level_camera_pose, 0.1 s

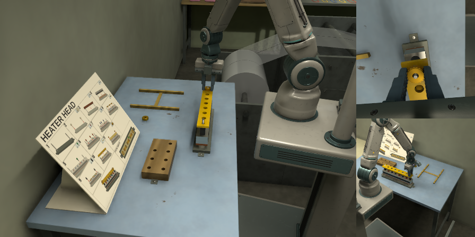R 123 570 1142, -1 100 -1, 97 1 -23, 25. Base. Camera 702, 0 54 84, 100 1 0
R531643535499600499597501477025 B500500500

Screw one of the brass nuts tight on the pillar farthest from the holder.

R531643536499600500576501435021
